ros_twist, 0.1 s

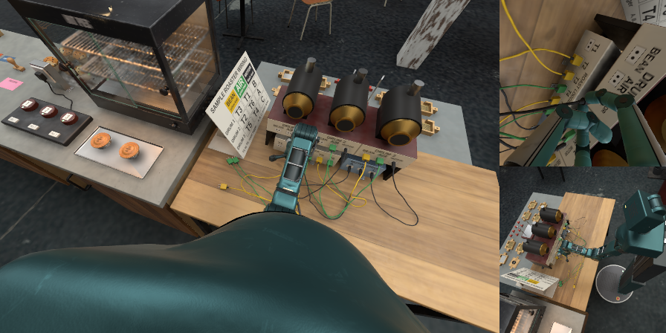R 615 -5 152, 69 -1 -72, 72 -1 69, 20, tips 0 29 104, 11 7 148, -11 7 148. Base. Head 19 60. Camera 93 22 852, 47 16 -87, 33 -94 0

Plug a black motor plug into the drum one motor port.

twist: {linear: {x: 0.011, y: 0.000, z: -0.003}, angular: {x: 0.00, y: 0.00, z: 0.00}}
gripper: {position: 0.006}
thumb: {thumb_x: 0.000, thumb_y: 0.000, thumb_z: 0.000}
index: {index_x: 0.000, index_y: 0.000, index_z: 0.000}
middle: {middle_x: 0.000, middle_y: 0.000, middle_z: 0.000}
cmd_vel: {linear: {x: 0.000, y: 0.000}, angular: {z: 0.00}}
head: {pan: 0.00, tilt: 0.00}
